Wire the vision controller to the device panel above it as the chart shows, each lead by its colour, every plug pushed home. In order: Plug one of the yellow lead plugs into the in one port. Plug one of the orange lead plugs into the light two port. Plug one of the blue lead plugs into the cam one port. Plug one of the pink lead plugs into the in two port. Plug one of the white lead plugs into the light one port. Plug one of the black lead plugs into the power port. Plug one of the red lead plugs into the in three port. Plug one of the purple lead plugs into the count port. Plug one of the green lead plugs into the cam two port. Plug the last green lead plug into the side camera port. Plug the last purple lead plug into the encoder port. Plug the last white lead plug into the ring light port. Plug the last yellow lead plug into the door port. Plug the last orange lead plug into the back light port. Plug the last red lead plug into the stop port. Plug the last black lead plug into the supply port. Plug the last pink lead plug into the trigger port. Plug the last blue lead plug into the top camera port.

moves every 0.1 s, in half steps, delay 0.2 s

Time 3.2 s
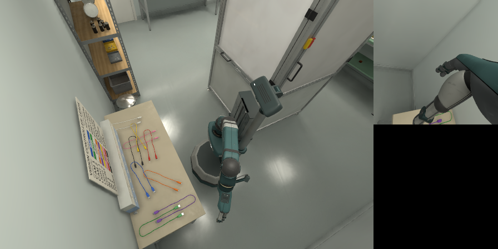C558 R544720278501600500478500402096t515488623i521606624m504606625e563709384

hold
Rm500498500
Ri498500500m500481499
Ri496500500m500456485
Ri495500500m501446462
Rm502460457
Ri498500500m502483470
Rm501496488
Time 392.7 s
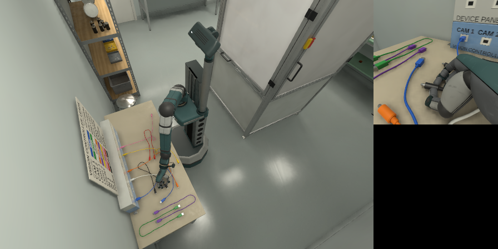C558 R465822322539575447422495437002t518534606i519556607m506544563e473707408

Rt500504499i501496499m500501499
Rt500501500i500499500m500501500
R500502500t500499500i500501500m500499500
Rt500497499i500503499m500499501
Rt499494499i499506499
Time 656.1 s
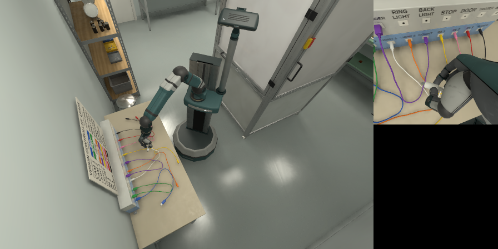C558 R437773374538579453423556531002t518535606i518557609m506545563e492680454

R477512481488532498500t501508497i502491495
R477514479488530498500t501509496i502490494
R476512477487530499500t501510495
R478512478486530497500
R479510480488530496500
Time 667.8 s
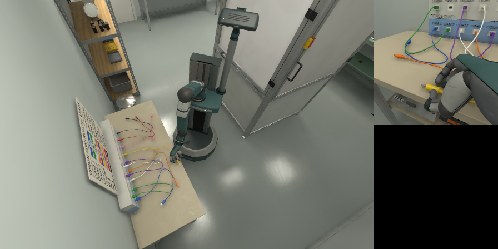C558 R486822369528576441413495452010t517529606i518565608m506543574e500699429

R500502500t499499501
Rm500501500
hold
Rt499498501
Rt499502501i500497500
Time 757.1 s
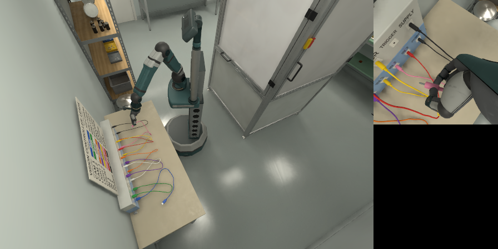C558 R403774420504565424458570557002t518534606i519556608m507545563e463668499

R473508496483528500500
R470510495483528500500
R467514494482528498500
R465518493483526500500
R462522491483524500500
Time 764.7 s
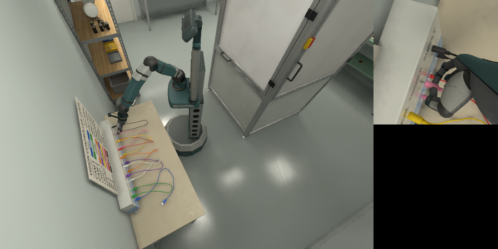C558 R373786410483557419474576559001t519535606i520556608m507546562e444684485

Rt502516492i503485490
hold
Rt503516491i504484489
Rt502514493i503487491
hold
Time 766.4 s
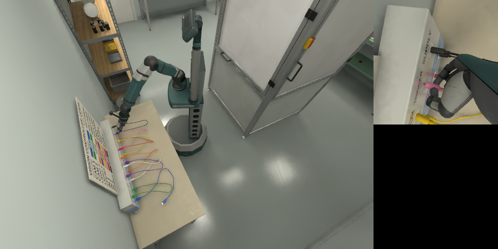C558 R371786409472547416478582553001t517535606i518556608m507546562e444684485

R488498492500500500500
R491500493
hold
hold
hold
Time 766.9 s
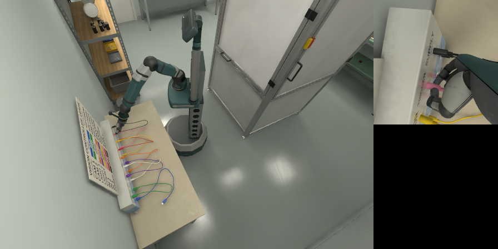C558 R370786409472546416478582553001t516535606i518556609m507546562e444684485

R500500500
R503500503
R505500502
hold
hold
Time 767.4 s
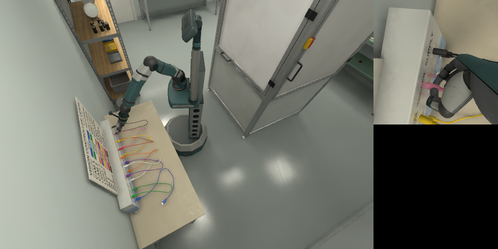C558 R370786409472546416478582553001t517535607i518556609m507546562e444684485

Rt504515492i504485490
R502496506t501505498i501494497
R506486515t500499500i500501500
R510476524500502500500t499497500i500503500
R512470530t499495500i499505499
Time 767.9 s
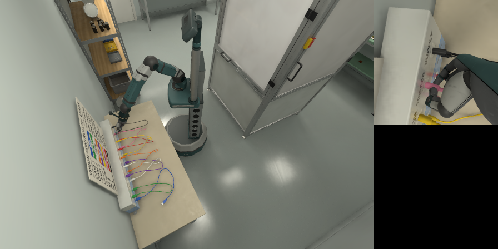C558 R371785410472546416478582553002t518534607i518557609m507546562e445683486

R509474527500502500500t499491499i499513498m500499505
R504486516500502500500t499492500i499511499m500499506
Rm500500506
Rm500500506
Rm500499505
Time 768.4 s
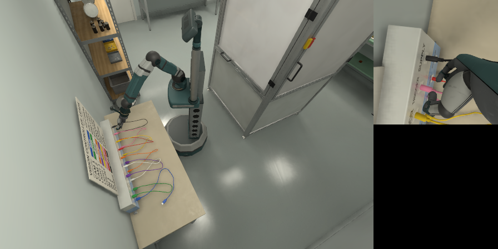C558 R373780415470546416478582553018t517525606i517570608m507545568e448678490

Rm500499504
hold
R501494502
R504480505
R511464506501498502500i499500500
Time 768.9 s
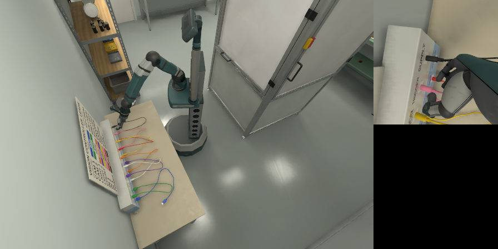C558 R373779415470546416478582553018t517524607i517570608m507544574e448678491

R517450510501494504500
R523448515505484507500i500499500
R526452517510472513500
R528464521515460522500
R531478524519448531500
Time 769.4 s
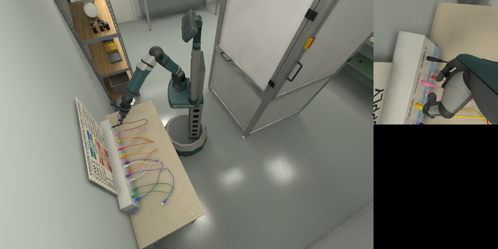C558 R378768418477548415467578553018t517524607i517570608m507544574e455672497

R534492525523442536500
R533504523526440537500
R530510522526442537500
R532514520525444535500
R531514518523452532500
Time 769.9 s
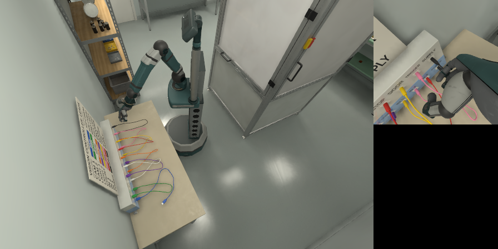C558 R387766425503562421422551537018t517524607i517569608m507544574e461667504

R526512516519464525500
R517510510510478515500
R509504505505490507500
hold
hold
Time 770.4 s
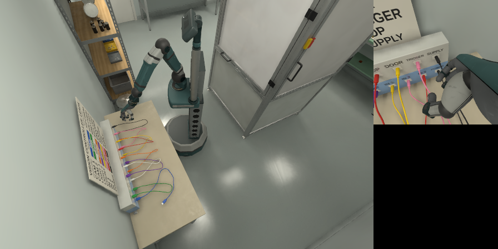C558 R393770429511573433406530517018t517524607i517569608m507544574e463666506

hold
B499500503
B494500514
R502500499 B487500530
R506498498 B481499542
R504498499 B476499550
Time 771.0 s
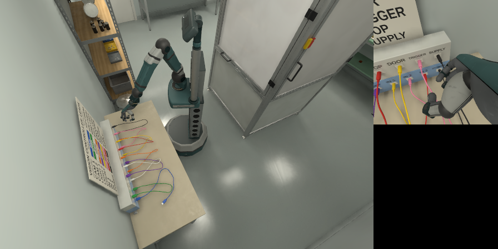C558 R398770425514573434406530513018t517524607i517569608m507544574e467666504

R500500500 B473499557
B471499562
B471499565
B472499562
B475499556
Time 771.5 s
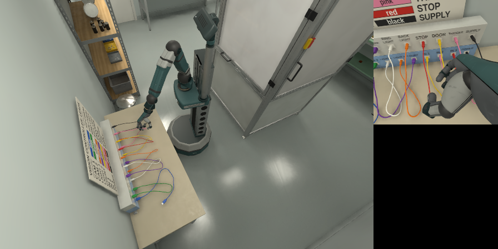C558 R438770406529573439405530491018t517524607i517569608m507544574e488666499

B479500546
B485500534
B491500521
R498500501 B500500512
R496500501 B511501516
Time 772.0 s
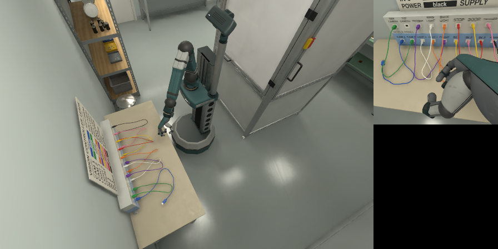C558 R472770399539573445408530475018t517524607i517569608m507544574e502666499

R497500499 B524501533
R500502496 B535502551
B545503564
B550504571
B551504570
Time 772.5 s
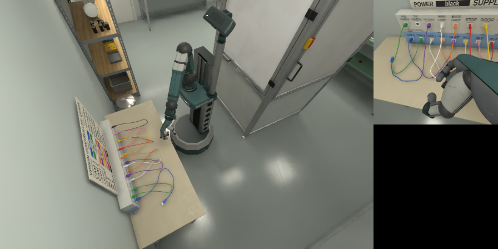C558 R476770388545573449411530465018t517524607i517569608m507544574e495666489

B549504565
B542503555
B531503541
B518502523
R501498504
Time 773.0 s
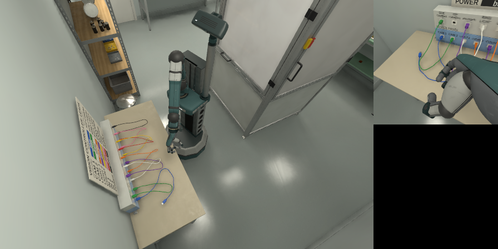C558 R490770367555573461422530446018t517524607i517569608m507544574e486666470

R499498503
hold
hold
hold
hold
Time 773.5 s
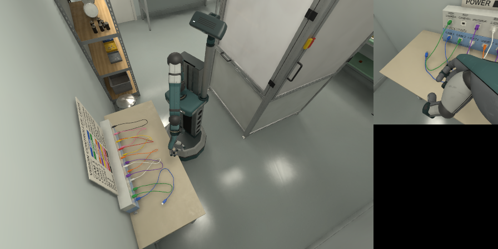C558 R492770365556573462423530444018t517524607i517569608m507544574e485666469

R495500483498488512500 B500500500
R488502460495474526500
R483504436494460539500
R481502419491450549500
R480502411491442558500
